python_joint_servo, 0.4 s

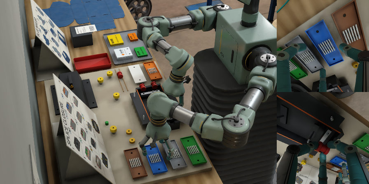R joints 94 -2 -89 106 -137 115 160, 403 99 112, 22 -1 -97, 1 100 -1, 26, tips 0 -21 146, 19 10 146, -18 11 146. L joints 86 50 -85 100 -129 113 13, 502 287 78, 0 0 -100, 100 0 0, 90, tips 0 53 147, 46 -26 146, -46 -26 146. Torso joints 316. Base. Camera 851 1388 1291, -19 -76 -62, -96 26 -2
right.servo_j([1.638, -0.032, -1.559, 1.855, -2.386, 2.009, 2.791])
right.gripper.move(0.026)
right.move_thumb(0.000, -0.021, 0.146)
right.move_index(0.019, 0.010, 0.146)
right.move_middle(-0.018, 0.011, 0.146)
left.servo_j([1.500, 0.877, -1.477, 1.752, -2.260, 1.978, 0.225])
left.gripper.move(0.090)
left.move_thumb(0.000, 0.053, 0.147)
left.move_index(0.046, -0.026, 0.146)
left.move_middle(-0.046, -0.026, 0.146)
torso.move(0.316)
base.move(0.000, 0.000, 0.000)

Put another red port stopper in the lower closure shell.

right.servo_j([1.591, -0.134, -1.584, 1.771, -2.424, 1.982, 2.821])
right.gripper.move(0.011)
right.move_thumb(0.000, -0.017, 0.145)
right.move_index(0.011, 0.007, 0.143)
right.move_middle(-0.011, 0.008, 0.143)
left.servo_j([1.501, 0.875, -1.478, 1.753, -2.260, 1.979, 0.226])
left.move_middle(-0.046, -0.027, 0.146)
